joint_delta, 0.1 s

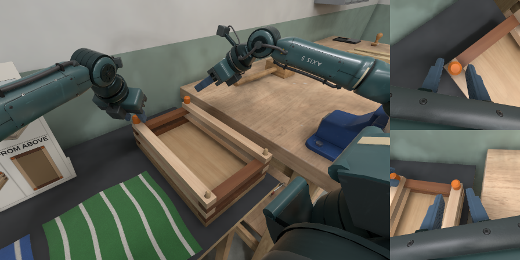R joints 107 89 -97 106 -84 51 -5, 508 -418 174, 70 26 -67, 35 -94 0, 38. L joints 94 -15 -90 48 86 -63 16, 563 -209 112, 32 -38 -87, -76 -65 0, 38. Torso joints 283. Base. Head -39 38. Camera 96 -54 424, 61 -50 -61, -63 -78 0

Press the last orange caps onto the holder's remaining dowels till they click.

L501502501502500498501500
